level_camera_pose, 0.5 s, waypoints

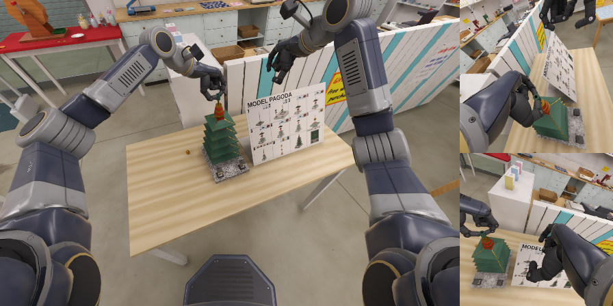R 128 272 516, -33 94 -4, -13 0 99, 30, tips 16 16 107, 16 79 107, 7 43 74, -10 40 66, -21 39 60. L -41 346 513, 28 95 -16, -61 4 -79, 3, tips 18 -33 106, 19 -57 108, 7 -45 63, -10 -43 56, -22 -42 51. Base. Camera 677, 0 79 61, 100 0 0
R532568379467594496487500599030t500500500i500500500m500500500r500500500l500500500 L490586378528595484439504421003t500500500i500500500m500500500r500500500l500500500 B500500500

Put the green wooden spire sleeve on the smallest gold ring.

Rt499500499r500500499l501500500 L490592378528595483439504421000t501495497i501509495m500501500r500501500
